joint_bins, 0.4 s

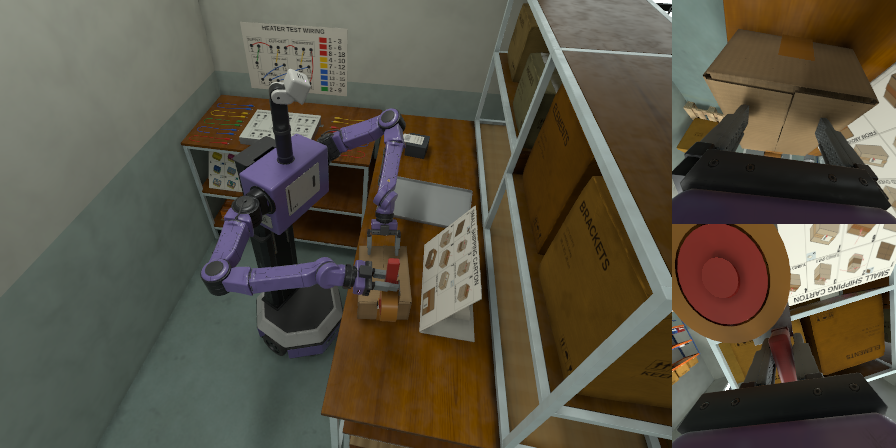R joints 89 68 97 107 -102 -20 29, 654 -206 306, 82 54 -17, -54 84 10, 28. L joints 125 31 54 112 -64 -42 26, 499 9 132, 28 -42 -87, 84 54 1, 94. Torso joints 788. Base. Camera 927 -859 1276, -42 56 -72, 81 59 -1

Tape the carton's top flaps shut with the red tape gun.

120 114 140 164 61 78 186 53 127 129 129 128 127 127 129 255 127 128 128 128
